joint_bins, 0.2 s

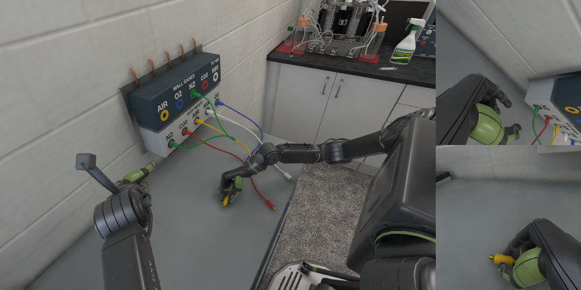R joints 32 22 -48 102 46 -50 51, 467 59 16, -17 69 -70, 97 24 1, 3, tips 16 35 124, 16 61 125, 7 45 63, -10 43 56, -22 42 51. L joints 119 68 -116 99 -70 36 -79, 576 252 284, 32 -91 -26, -68 -42 60, 17, tips 15 -24 124, 15 -69 125, 7 -43 74, -10 -40 66, -21 -39 59. Torso joints 418. Base. Camera 191 441 694, 47 -59 -66, -80 -59 -4

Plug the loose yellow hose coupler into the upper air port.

128 128 128 128 128 128 128 0 128 128 128 129 127 128 128 128 128 128 128 128 128 128 128 128 128 128 128 128 128 128 44 128 128 128 128 128 128 128 128 128 128 128 128 128 128 128 128 128 128 128
